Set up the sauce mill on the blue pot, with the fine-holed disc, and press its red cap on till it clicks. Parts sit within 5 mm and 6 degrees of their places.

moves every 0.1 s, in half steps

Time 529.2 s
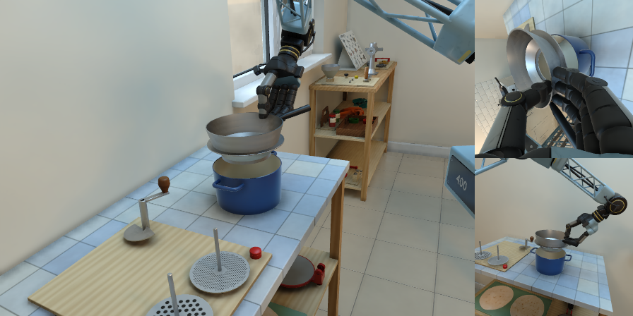C523 R518575498460574446549567555000t500487675i530507676m500511677r470507677e532473432

Re504502505
hold
hold
hold
hold
hold
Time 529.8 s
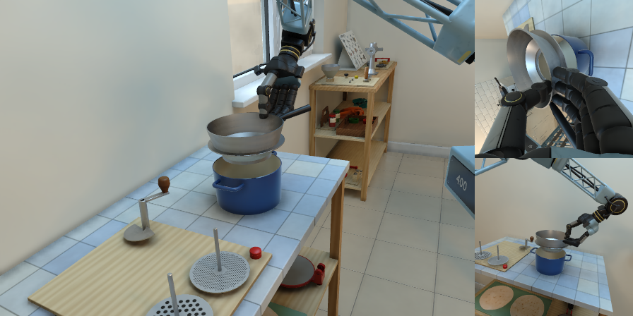C523 R518575498460574446549567556000t500487675i530507676m500511677r470508677e533473432

R498508499t500519490i500494498m500488496r500493498
R500520497
R500538497
R500548497
R500552497
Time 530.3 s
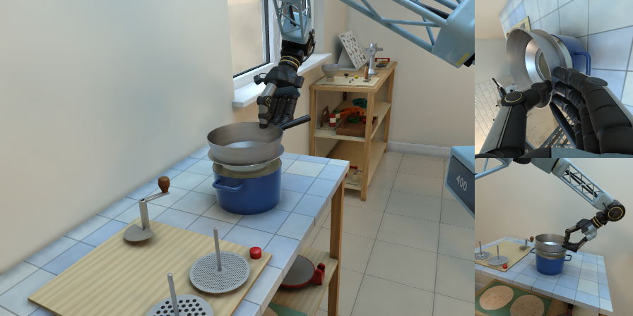C523 R518583498460574446549567555000t500487675i530507676m500511678r470507677e532476434

R498546499
R500532500
R501522498e492518504
R501514498e493514503
R500512500
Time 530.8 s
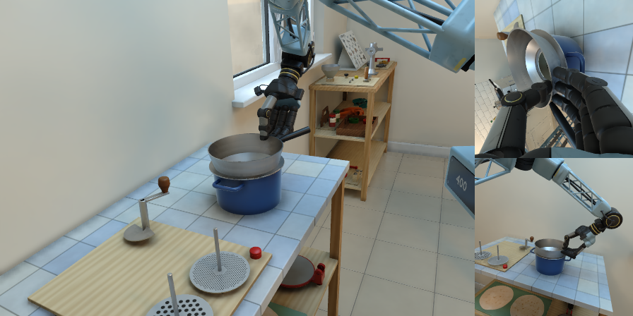C523 R517591498460574446549567555000t500487675i530507676m500511678r470507677e530481436

hold
hold
hold
R501500498500500500500t500515493i500496499m500491497r500495498
Rt500505498i500499499m500497499r500498499
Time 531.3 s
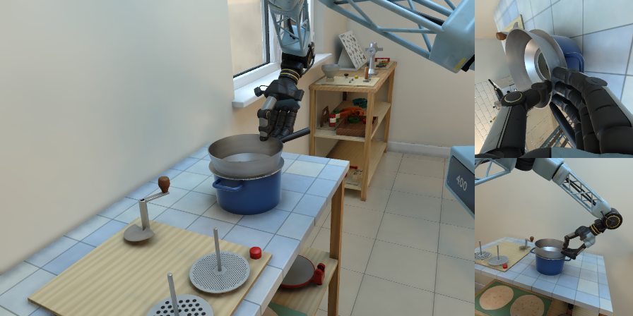C523 R517591498460574447549567556000t500487676i530506676m500511678r470507677e530482436

Rt500499500i500501500m500501500r500501500
R500500500
Rt500500499i500502500m500501500r500501500
Rt500500499m500501500r500502500
Rt500498499i500504500m500503500r500504500
Rt500493500i500508501m500507500r500509501
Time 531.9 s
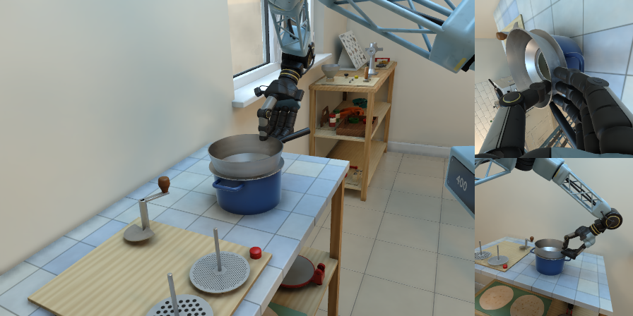C523 R517591498460574446549567556005t500485676i530508676m500513678r470509677e530482436

R500498500t500497500i500504501m500503500r500504501
R503488502t500496500i500505501m500503500r500505500
R507474507t500495500i500507501m500505500r500507500
R512448514t500492500i500511501m500508500r500510500
R514426515504498498500t500490500i500512500m500510500r500512500
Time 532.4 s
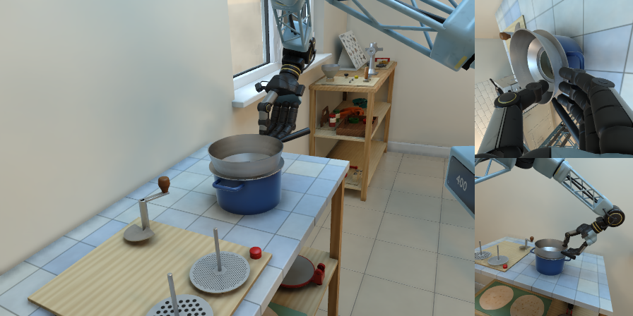C523 R519586499460574446549567555021t500477676i530519678m500521678r470520678e532479436

R502428487512494496500t500491500i500510500m500508500r500509500e499446450
R484446447519490494500e479438409
R468472414523488492500t500497500m500503500e467438381
R466488402523490489500e470440373
R466496402521490491500e474448374
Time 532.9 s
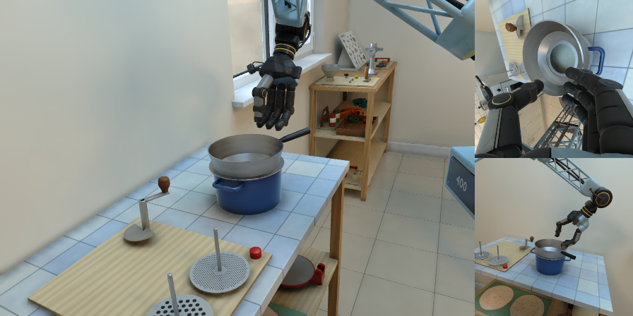C523 R515575487467584456548555568038t500468676i530529678m500529678r470529678e528464415

R466498402521490491500
R466498402520488492500e511436388
R466498402520490490500e545416402
R466496402520490490500e569408417
R464496398521490491500e580412422
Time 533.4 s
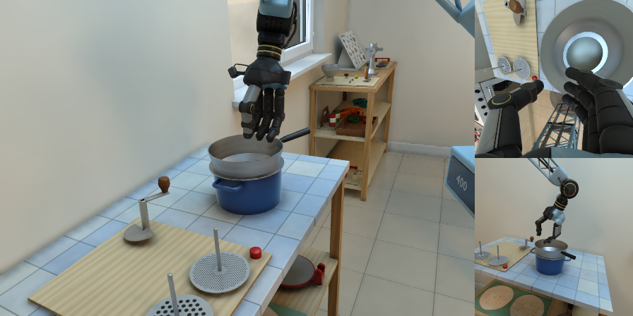C523 R507575463477592469546538580038t500468676i530529678m500530678r470529678e534446388

R462498395523488492500e584420430
R463500393525488489500e584430434
R463504393528486488500e579442441
R462510392529486486500e564456445
R462516392528486488500e544470445
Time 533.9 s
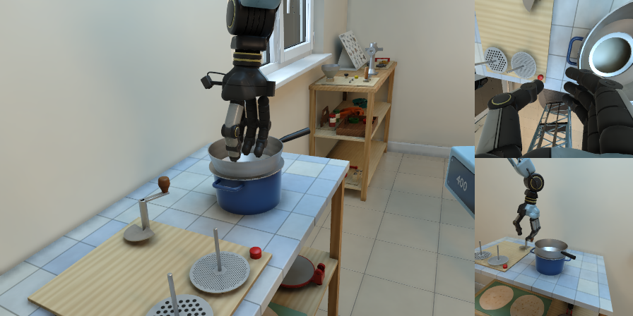C523 R499576439487598487539518590038t500468676i530529678m500530678r470529678e553430372

R461522393525488489500e514490439
R462530395520488490500e491506427
R463538397516490487500
R466544402515490489500e465526418
R469546409517490490500e464530423
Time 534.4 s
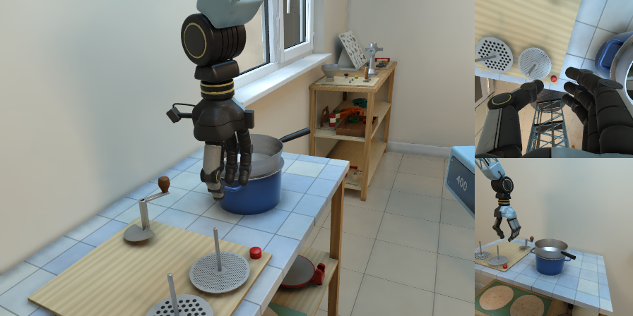C523 R489584410498600506530494595038t500468676i530529678m500530678r470529678e551431354

R475544421515492489500
R480534442511494491500
R487524464508496496500
R494510484
hold
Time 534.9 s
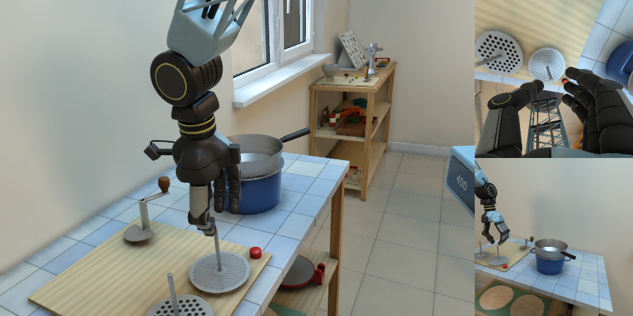C523 R485592397504599516524484596038t500468676i530529678m500530678r470529678e545438340

hold
hold
hold
hold
hold
R500510500t500503500i500497500m500497500r500497500
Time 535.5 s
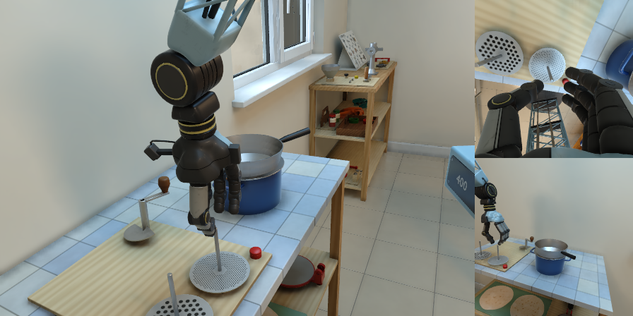C523 R485592397503599516524484596038t500468676i530529678m500530678r470529678e545438340

R500520500501500498500t500504500i500496500m500495500r500496500
R500534500t500504500i500496500r500496500
R498540499t500504500i500496500m500495500r500496500
R500536500t500504500i500496500m500495500r500496500
R499526502t500504500i500496500m500495500r500496500
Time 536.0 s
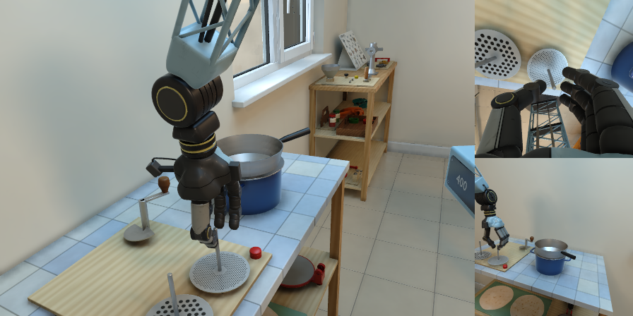C523 R485600397504599516524483595025t500474676i530523678m500522678r470523678e539442340

R500512500t500504500i500496500m500495500r500496500
Rt500504500i500496500m500495500r500496500
Rt500504500i500496500m500495500r500496500
Rt500504500i500496500m500495500r500496500
Rt500504500i500496500m500495500r500496500
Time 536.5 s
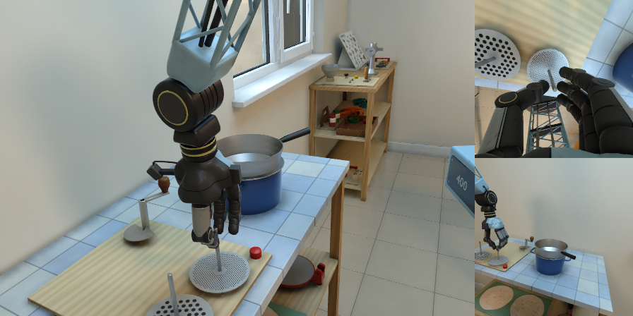C523 R484601397504599516524483596012t500480675i530517678m500515678r470517678e538443340

Rt500504500i500496500m500495500r500496500
Rt500504500i500496500m500495500r500496500
Rt500504500i500496500m500495500r500496500
Rt500499500i500496500m500499500r500496500
Ri500496500m500500499r500496500
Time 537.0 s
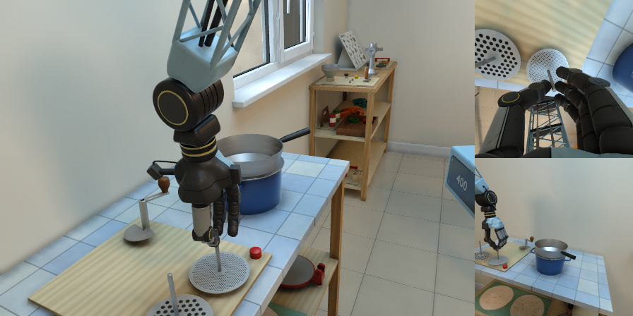C523 R484601397504599516524483596006t500482676i530512678m500512679r470511678e538443340

Ri500495500m500500499r500496500
Ri500499500m500499499r500499500
Rt500505498i500499499m500496499
Rt500510496i500498498m500494498r500498498
Rt500512496i500496498m500493498r500496498
Rm500492497
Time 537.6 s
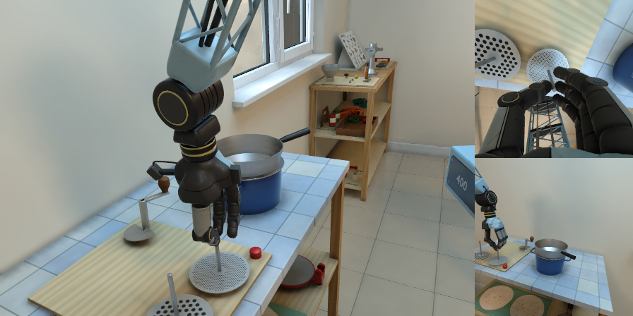C523 R484601397504599516524483596003t500485674i530507676m500511678r470507676e538443340

hold
Rm500490496r500498500
Ri500499500m500489496
R500494500
R500482500i500499500
R500466500
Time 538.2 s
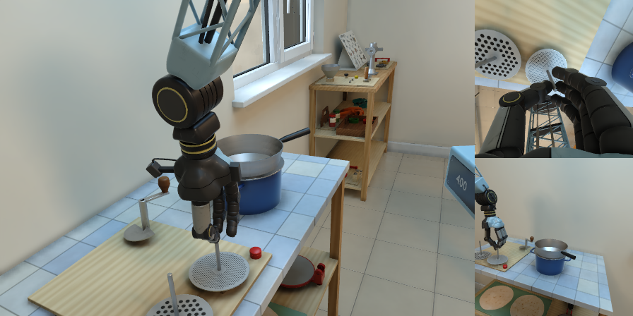C523 R484600397504599516524483596003t500486675i530505676m500512679r470504676e539442340

R500452500
R500452500
R500460500
R500476500
Ri500499500m500488495r500499499
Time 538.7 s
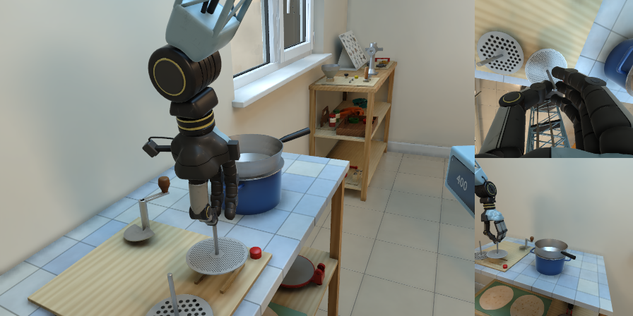C523 R484589397504599516524483596003t500486675i530504676m500512679r470504676e546437340

hold
hold
hold
R503490510500496500500
R505478521498494499500
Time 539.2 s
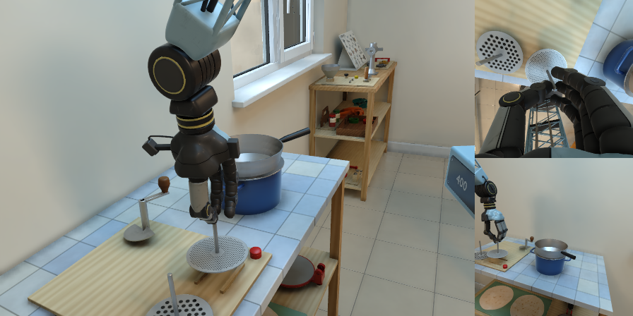C523 R485589398504599516523483596003t500486675i530503676m500512679r470503675e546437340

R508462537498492499500
R510450551500488500500
R514436566500484500500
R519426577500480500500
R519422587500480500500
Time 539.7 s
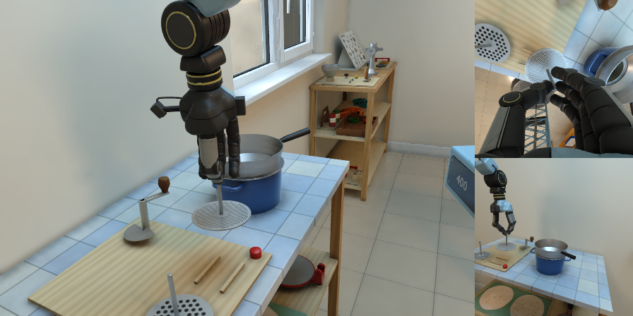C523 R488574413502599516510484598003t500486675i530503676m500512679r470503675e555430349

R518426592500478500500
R519434594500478500500
R520444603500478500500
R524458608501478498500m500487495
R523470612501478498500
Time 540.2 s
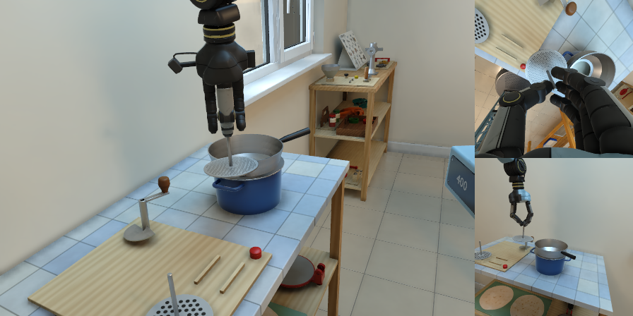C523 R493560439499599516491484598003t500486675i530503676m500512679r470503675e563424363

R524486615500478500500
R523494617500480500500
R524500615502478501500
R524502608502478501500
R522508594502482501500
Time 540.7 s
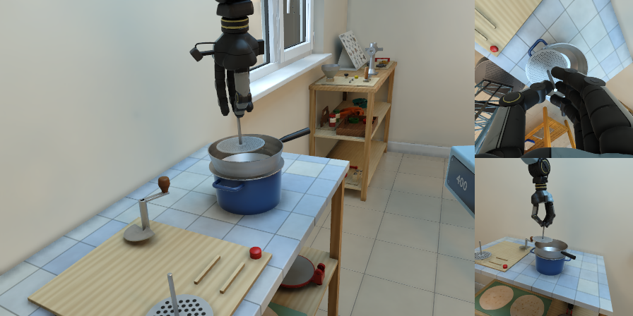C523 R499559467496599515472484595003t500486675i530503676m500512679r470503675e560426378

R516512578502488501500
R511512554502492501500
R508510533500494500500
R506504516
hold
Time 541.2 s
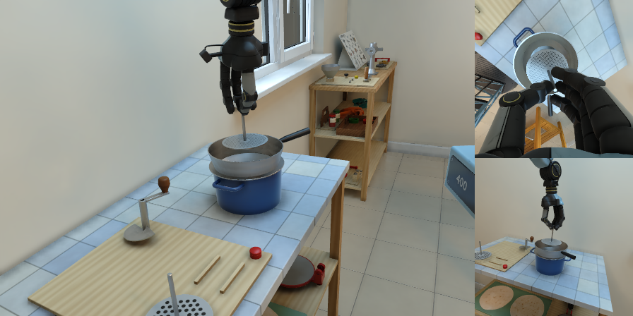C523 R501561478495599515467484593003t500486675i530503676m500512679r470503675e557429386

R498498499503500500500
Rt500507498m500486494
R500500500
hold
hold
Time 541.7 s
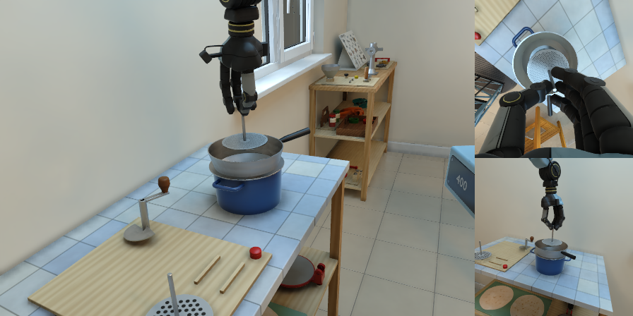C523 R501562478495599516467483593003t500485675i530503676m500511679r470503675e557429386

hold
R501508498
R501520498
R501538498
R501550498
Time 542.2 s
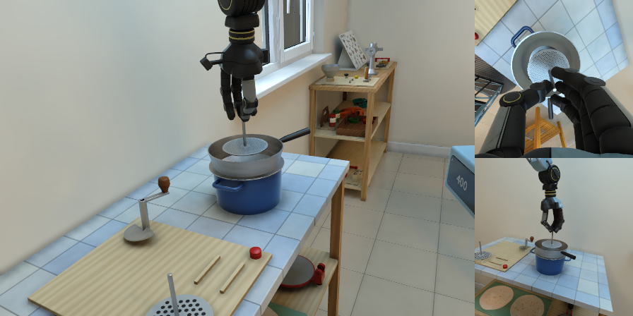C523 R501567478495599516467483593003t500485675i530503676m500511679r470503675e555430387

R504564498
R504568498
R501562498e470524518
R500548500e475520514
R501534498e483514510
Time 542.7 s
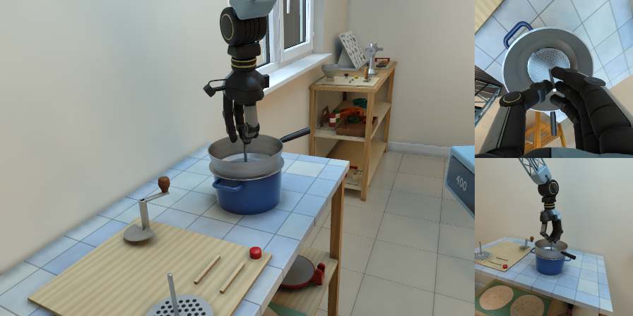C523 R501582477495599516467483593003t500485675i530503676m500511679r470503675e548436391

R501522498e491508509
R501516498499500502500e493506507
R500514500e494506505
R500512500e495506507
R500512500
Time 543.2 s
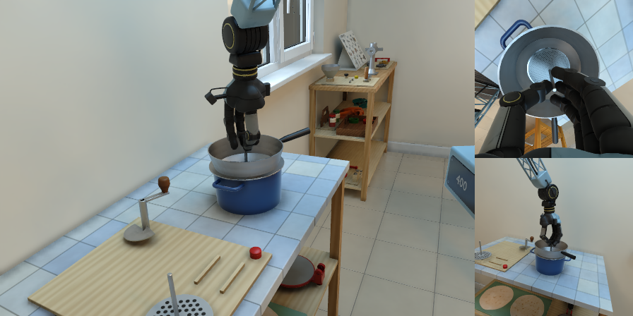C523 R501586477495599515467484593003t500485675i530503676m500511679r470503675e546438393

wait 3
Rt500506498m500489496
R500500500t500502499m500496499
Rt500499500m500501500
Ri500501500r500501500
R500500500t500499500i500502500r500502500
Rt500499500m500500499
Rt500497500i500504500m500503499r500504500
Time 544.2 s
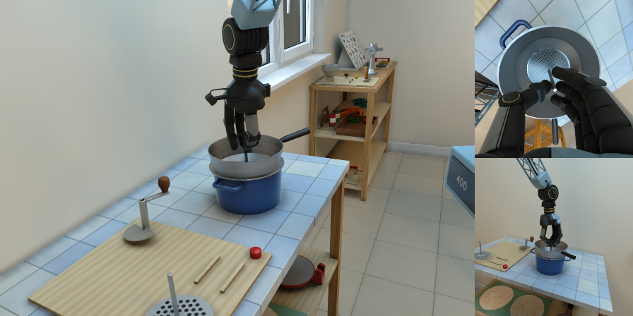C523 R502586477495599515467484593006t500484676i530505676m500513679r470505675e546438394

Rt500492500i500510501m500508499r500510501
Rt500494500i500510502m500505500r500510502
R500490500t500497500i500508502m500502500r500508502
R500476500t500496500i500508501m500502500r500508502
R484462491501496498500t500493500i500510501m500506500r500510501
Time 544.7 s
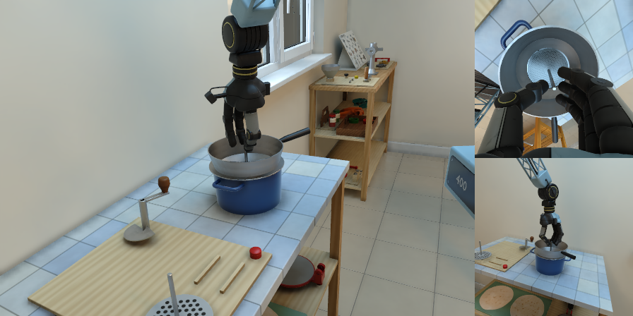C523 R502585477495599515467484593018t500477676i530516678m500519678r470516677e547437393

R462454478502490497500t500490500i500511500m500509500r500511501
R435460461502484497500t500489500i500512500m500511500r500512500
R418474449503480495500t500488500i500512500m500511500r500512500
R407486444503478495500t500488500i500512500m500511500r500512500
R401492442505476493500i500509500m500509500r500509500
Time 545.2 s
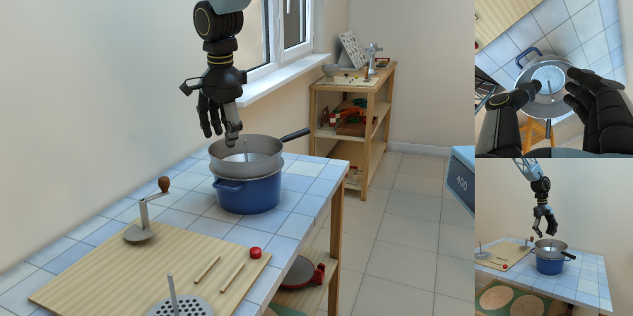C523 R486576468495598517454483587048t500462676i530534678m500534678r470534678e545437384

R402494440505476493500t500496500
R402498440503478495500
R406512443503476495500
R406530446503476495500
R411542446502474494500
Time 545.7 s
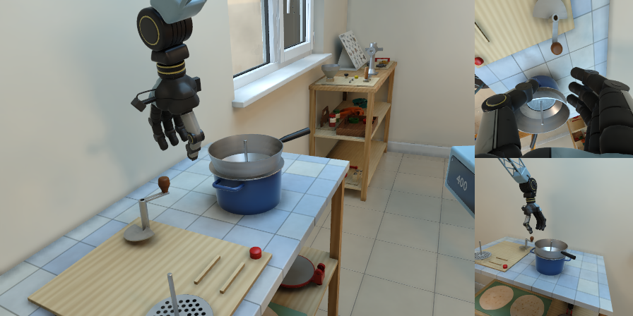C523 R461578453497598520436483575058t500458676i530539678m500539678r470539678e534444376

R411546446502476494500
R416544450503476495500
R423540453503478495500
R439532462502484497500
R459522475501490498500
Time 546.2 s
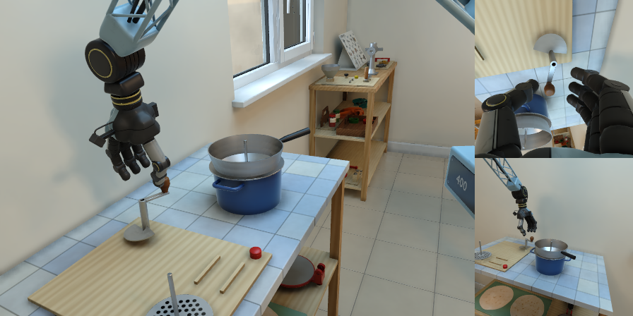C523 R441588441499598521422486561058t500458676i530539678m500539678r470539678e521456372

R476512488502494501500
hold
hold
hold
hold
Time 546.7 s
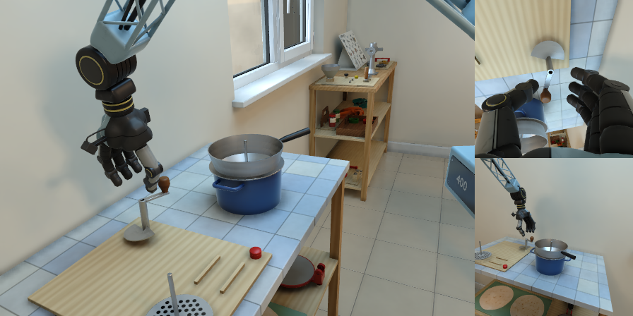C523 R438590439498597522421485559058t500458676i530539678m500539678r470539678e520458372

hold
hold
R501508498500498500500t500502500i500498500m500498500r500498500
R500518497t500505500i500495500m500495500r500495500
R501534496
R499544494499498502500t500505500i500495500m500495500r500495500
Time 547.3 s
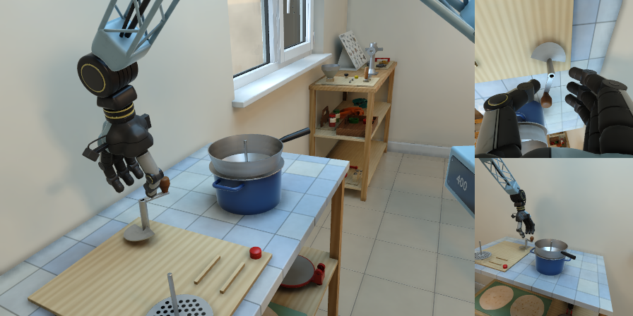C523 R438595439498598522420485558050t500462676i530535678m500535678r470535678e519459372

R501554496t500505500i500495500m500495500r500495500
R500556497t500505500i500495500m500495500r500495500
R500554500t500505500i500495500m500495500r500495500
R500548500t500505500i500495500m500495500r500495500
R502534501t500505500i500496500m500495500r500496500
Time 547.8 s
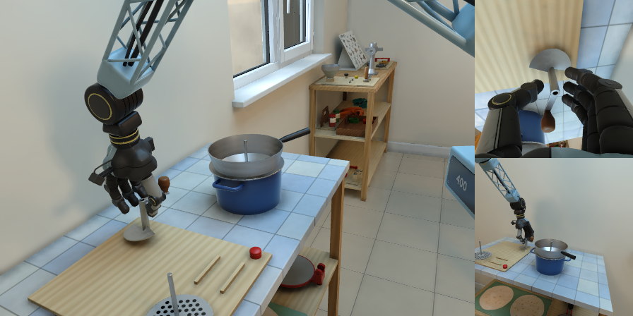C523 R438608438497598522420485558035t500469676i530528678m500528678r470528678e514465374

R501522498t500505500i500496500m500495500r500496500
R498510499t500505500i500496500m500495500r500496500
R500502500t500505500i500496500m500495500r500496500
Rt500505500i500496500m500495500r500496500
Rt500505500i500496500m500495500r500496500
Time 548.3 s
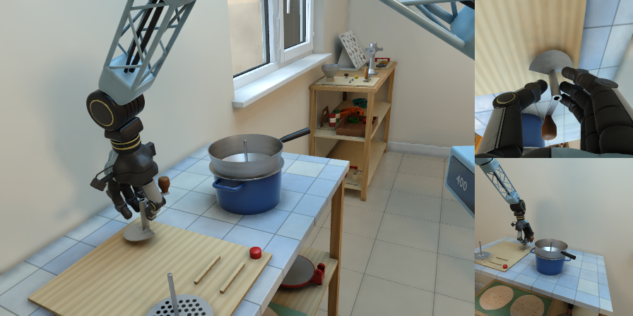C523 R438610438497598522420485558021t500476676i530522678m500521678r470522678e513467374

Rt500505500i500496500m500495500r500496500
Rt500505500i500496500m500495500r500496500
Rt500505500i500496500m500499500r500496500
Rt500505500i500496500m500500499r500496500
Rt500499500i500496500r500496500
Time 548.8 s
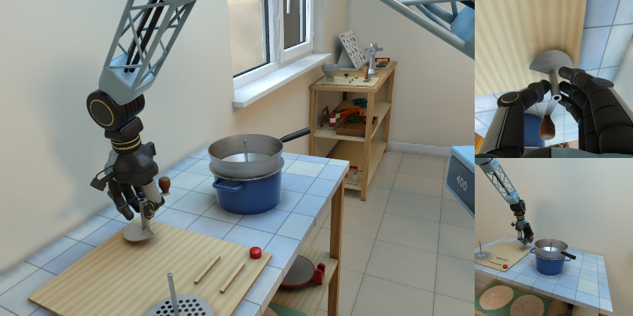C523 R438610438497598522420485558015t500482676i530516678m500520678r470516678e513467374

Ri500496500r500496500
R500500500i500496500m500499500r500496500
Ri500495500r500495500
Ri500495500r500495500
Ri500495500r500495500
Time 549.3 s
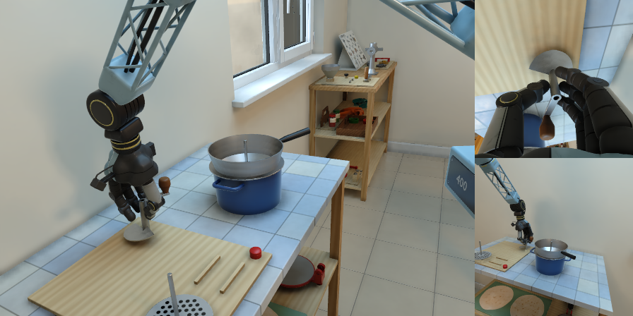C523 R438610438497598522420485558017t500480676i530510678m500519678r470510678e513467374

Rt500504498i500499499m500497499r500499499
Rt500512496i500497498m500493498r500497498
Rt500519492i500493496m500489496r500493496
Rt500519492i500493497m500488496r500493497
Ri500494498m500485495r500494498
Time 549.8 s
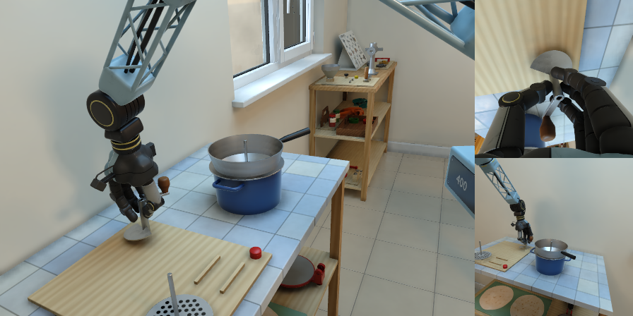C523 R438610438497598522420485558011t500487674i530502674m500521679r470502674e513467374

Rt500514494m500483494
Rt500514494i500498499m500481493r500497499
hold
Ri500499500
R500492500
R502480501
R502464501
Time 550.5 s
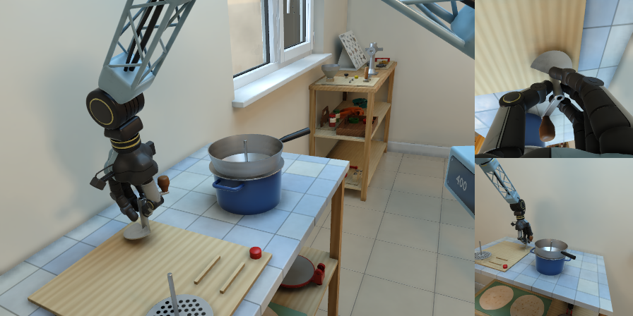C523 R438608438497598522420485558011t500487674i530499674m500521679r470501674e514466374

R503448502e519474491
R503444502e519474491
R502454501e515480493
R502472501
hold
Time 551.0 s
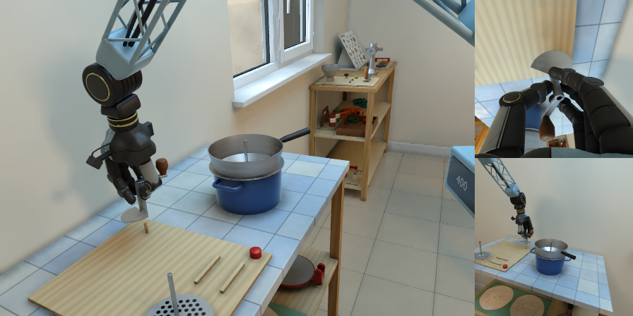C523 R439597439497598521420485558010t500487674i530499674m500521679r470501674e518460372

hold
R500498500i500499500m500480493r500497499
hold
R500496500
R507490505
R515478510500502500500
R527460517500504500500
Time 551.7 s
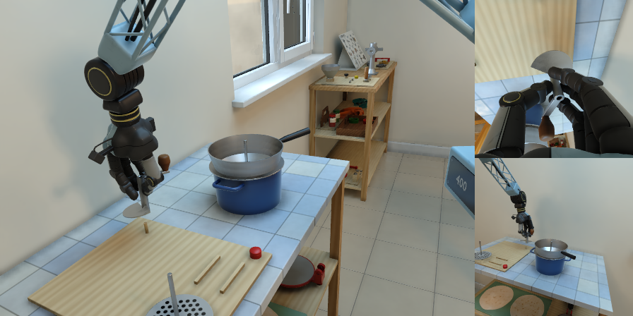C523 R441595440497598522420485558010t500487674i530498674m500521679r470500674e519459372

R537444521501506498500
R549428528500506497500
R557418533500508497500t500514494m500479492
R564412541501508498500
R569416541501510498500
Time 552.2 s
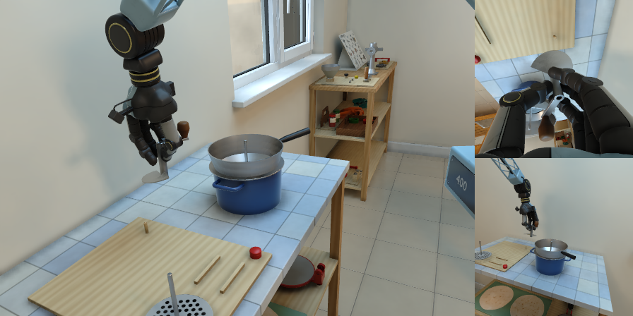C523 R454576448499598522424485563010t500487674i530498674m500521679r470500674e530447373

R575424543500510497500
R581434548501510496500
R588448553502508497500
R592460553502510497500
R597476557500510497500
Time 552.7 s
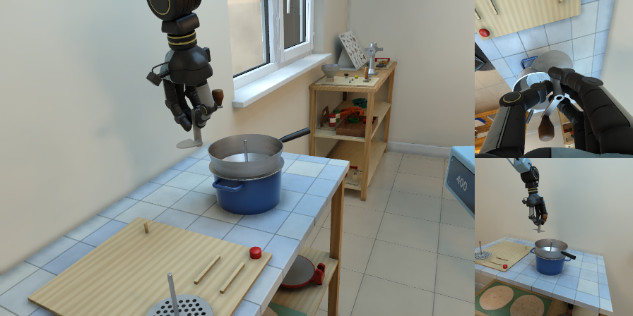C523 R476562460502597523429486569010t500487674i530498674m500521679r470500674e544436376

R599488561500510497500
R598496560501508498500
R594498554502508497500
R581504545502508497500
R562512537
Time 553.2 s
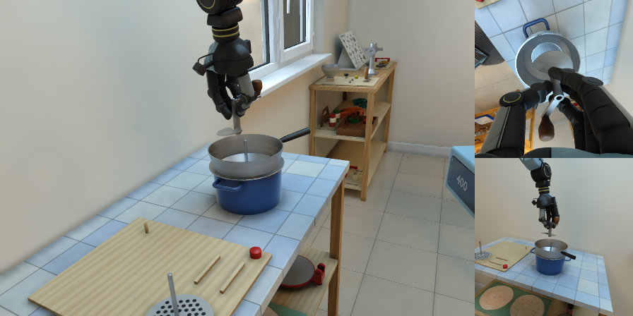C523 R498562474505597523434486574010t500487674i530498674m500521679r470500674e553431381

R535518523
R516520509
R502514501
R500506500
R501500498500502500500
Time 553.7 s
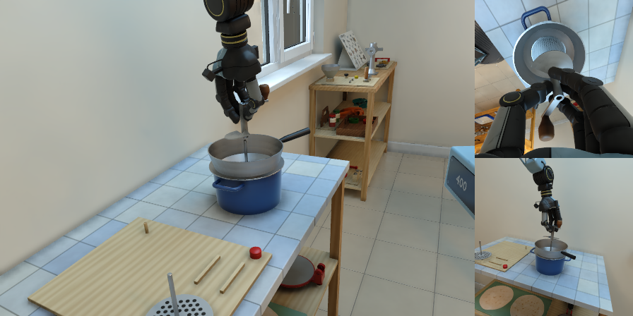C523 R502565476506597523434486574010t500487674i530498674m500521679r470500674e553431383

hold
Rt500513495m500478492r500497499
R500498500
Re495502494
Rt500515494i500499500
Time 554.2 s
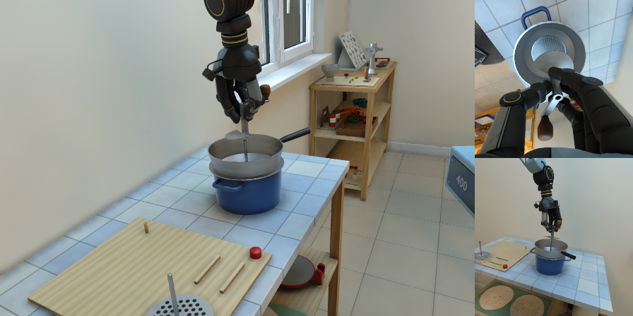C523 R502565476506597523435486574011t500486675i530498674m500520679r470499674e552431383

hold
hold
Rm500477491r500497499
R500502500
R500506500497500500500
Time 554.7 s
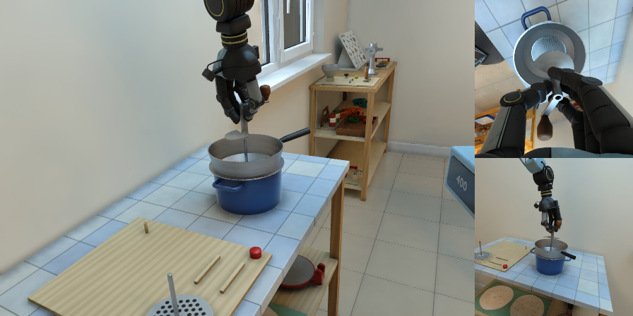C523 R502566476506597523435486574010t500486675i530497674m500520679r470499675e552432383

R500508500496500502500
R500508500
R500508500497500500500
R500508500
R500510500
